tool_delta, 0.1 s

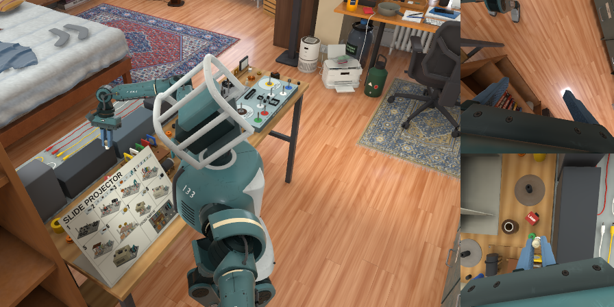R -516 1018 1210, -10 94 -33, -96 0 27, 15. L -278 1050 229, 0 100 0, 23 0 -97, 110. Base. Camera 1201, -1 67 75, 100 1 0

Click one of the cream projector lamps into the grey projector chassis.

R491501498500500502485 L500500500
